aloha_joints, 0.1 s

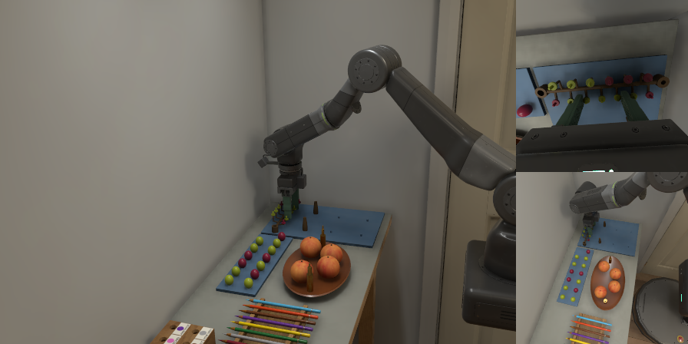R joints 14 62 59 0 60 -14, 668 -214 36, 0 0 -100, 1 -100 0, 63. Torso joints 457. Camera 183 1209 703, 36 -87 -34, -93 -37 -5
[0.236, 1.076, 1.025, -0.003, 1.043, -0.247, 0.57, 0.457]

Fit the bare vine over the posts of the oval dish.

[0.236, 1.068, 1.024, -0.002, 1.052, -0.248, 0.53, 0.457]
